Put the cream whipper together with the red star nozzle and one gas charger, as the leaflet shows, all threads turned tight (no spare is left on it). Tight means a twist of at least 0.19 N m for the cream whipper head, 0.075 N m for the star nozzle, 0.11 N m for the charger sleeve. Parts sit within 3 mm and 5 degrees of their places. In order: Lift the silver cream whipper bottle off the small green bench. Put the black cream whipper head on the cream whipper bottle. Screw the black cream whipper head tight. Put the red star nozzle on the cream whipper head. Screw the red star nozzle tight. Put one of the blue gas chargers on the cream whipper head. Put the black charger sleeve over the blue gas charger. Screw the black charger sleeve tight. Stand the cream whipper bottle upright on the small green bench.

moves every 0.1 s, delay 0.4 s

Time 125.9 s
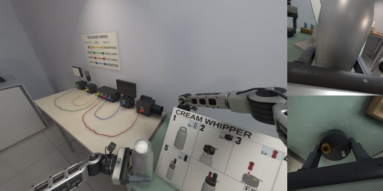C528 R556621361500600500554500416069e585536303 L505604300600499497497500400078e400589251

R466446496500470500500
R463448491500469500500
R462451486500468500500
R461454480499466500500
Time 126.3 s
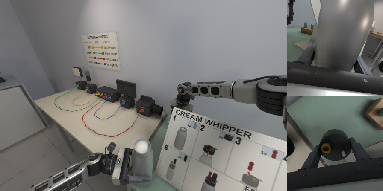C528 R550602363500600500574500433069e585527302 L505605300600499497497501400078e400590251

R461458474499463500500
R461463467500459500500
R463468460500456500500e493482495
R466476453500454500500e497484494
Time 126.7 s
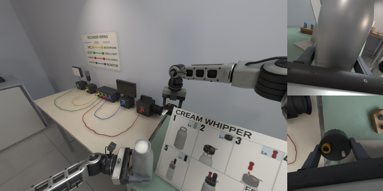C528 R535580359500600500596500474069e580517302 L505604300600499497497501400078e400590252

R471484447499452500500e501489495
R480496445499454500500e506496496
R488505447499459500500e509501497
R495510458499471501500e510503498
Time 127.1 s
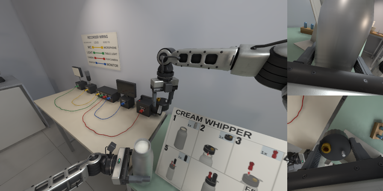C528 R519564345500600500595500533069e576509301 L505604300600499497497501400078e400589251

R499510471499482501500
R501507485499491500500
hold
hold
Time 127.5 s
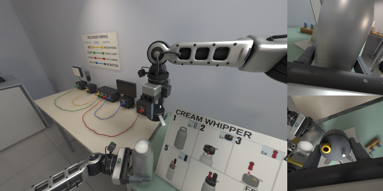C528 R510561323501600500554499584069e578506299 L505604300600499497497501400078e400589252

hold
R491501488
R481503476
R475503470
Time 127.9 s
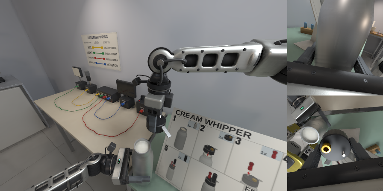C528 R510564315500600500538500592069e580507299 L505605300600499497497501400078e400590251

R475504471
R482510478e483496503
R489515487
R496515495
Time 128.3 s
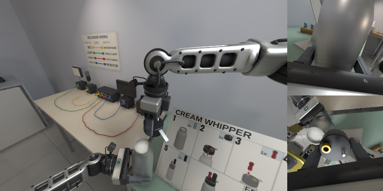C528 R506565310500600500539500592069e577507300 L505605300600499497497501400078e400590251

R499512499
R500510500
R500509500501503500500
R500506500501518500500
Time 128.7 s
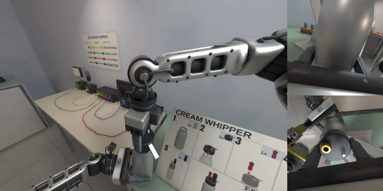C528 R498569300500600500539500592069e569505301 L505605300600499497497501400078e400590252

R500502500500536500500e499492496
R500501500500548500500
R500501500500554500500e498487494
R500501500500556500500
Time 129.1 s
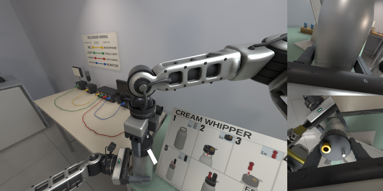C528 R497573300500600500540500592069e569507302 L505605300600499497497500400078e400590251

R500501500500556500500e496485493
R500501500500556500500
R500501500500556500500e495484491
R500501500500556500500
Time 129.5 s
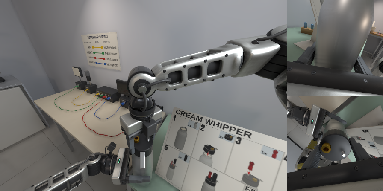C528 R497574300500600500587500550069e568503300 L505604300600499497497501400078e400589252

R500501500500556500500
R500501500500556500500e493484489
R500501500500556500500
R500501500500556500500e490482487
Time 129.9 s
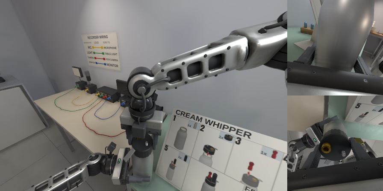C528 R497574300500600500595500470069e566497297 L505605300600499497497501400078e400590252

R500501500500556500500
R500501500500556500500
R500501500500556500500e486483484
R500501500500556500500
